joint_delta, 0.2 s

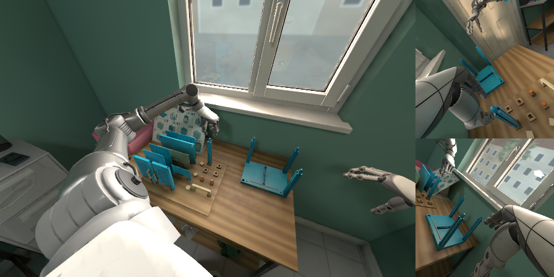R joints 36 58 -33 118 75 -43 -5, 644 -166 264, 23 35 -91, 50 75 42, 104, tips 9 -10 133, 25 112 135, 6 113 135, -11 113 131. L joints 24 72 -9 102 106 -80 -46, 561 435 250, 1 -3 -100, -33 94 -4, 18, tips 15 -27 134, 17 -75 136, 6 -47 80, -11 -43 71. Torso joints 752. Base. Head 42 39. Camera 119 58 701, 58 51 -64, 66 -75 0

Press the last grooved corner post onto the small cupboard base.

Rt500500500i500500500m500500500r500500500 L500500500500500500500499t500499500i501500500m500500500r500500500 B500500500
